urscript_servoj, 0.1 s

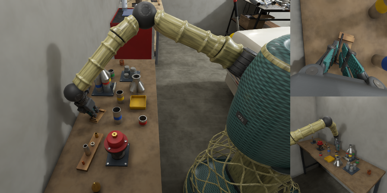R joints 117 26 28 80 -61 -72 -27, 831 -366 36, -21 -32 -92, -85 53 0, 14. Torso joints 589. Camera 688 374 735, -17 -75 -64, -98 22 0
servoj([2.0411, 0.4553, 0.4895, 1.3891, -1.0626, -1.2596, -0.4704])
rq_move(223)
set_torso([0.589])

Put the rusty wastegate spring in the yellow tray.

servoj([2.0570, 0.4630, 0.4985, 1.3939, -1.0643, -1.2785, -0.4728])
rq_move(200)
set_torso([0.590])
